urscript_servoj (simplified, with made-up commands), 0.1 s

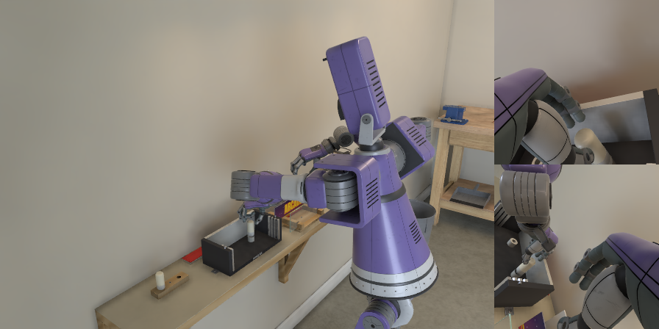R joints 54 88 -49 133 80 -31 -9, 391 -211 263, 36 11 -93, 56 77 31, 44, tips 15 17 124, 24 76 125, 6 76 125, -10 40 66. L joints 92 11 -112 96 31 -89 127, 499 -11 109, 25 -1 -97, -88 -42 -23, 34, tips 15 -22 124, 23 -71 125, 6 -72 125, -10 -40 66. Torso joints 529. Base. Camera -498 1185 941, 60 -71 -36, -77 -64 -3
right: servoj([0.9408, 1.5409, -0.8600, 2.3287, 1.3983, -0.5383, -0.1486])
right: rq_move(139)
right: set_thumb([0.015, 0.017, 0.124])
right: set_index([0.024, 0.076, 0.125])
right: set_middle([0.006, 0.076, 0.125])
right: set_ring([-0.010, 0.040, 0.066])
left: servoj([1.6013, 0.1871, -1.9564, 1.6805, 0.5487, -1.5528, 2.2129])
left: rq_move(165)
left: set_thumb([0.015, -0.022, 0.124])
left: set_index([0.023, -0.071, 0.125])
left: set_middle([0.006, -0.072, 0.125])
left: set_ring([-0.010, -0.040, 0.066])
set_torso([0.529])
set_base([0.000, 0.000, 0.0000])

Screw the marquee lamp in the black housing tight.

right: servoj([0.9409, 1.5416, -0.8597, 2.3295, 1.3987, -0.5373, -0.1487])
right: rq_move(138)
right: set_index([0.023, 0.076, 0.125])
right: set_ring([-0.010, 0.040, 0.067])
left: servoj([1.5232, 0.0782, -1.8310, 1.4848, 0.6781, -1.7581, 2.4494])
left: set_thumb([0.015, -0.023, 0.124])
left: set_middle([0.006, -0.071, 0.125])
set_base([0.000, 0.000, -0.0001])
